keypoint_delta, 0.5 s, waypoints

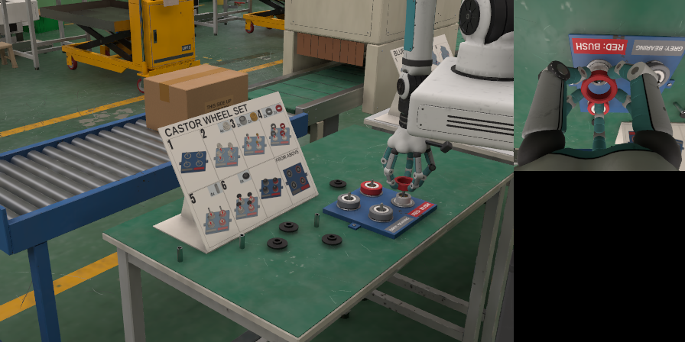R 386 644 1458, 0 100 0, -100 0 7, 52, tips 0 -34 147, 33 -11 146, 20 27 147, -20 27 146, -32 -11 146. Base. Camera 722, 0 39 92, 100 -1 0

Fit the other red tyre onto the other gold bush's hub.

R500524500485501502515501500t500512495i484503494m490486493r509487494l515505494 B500500500
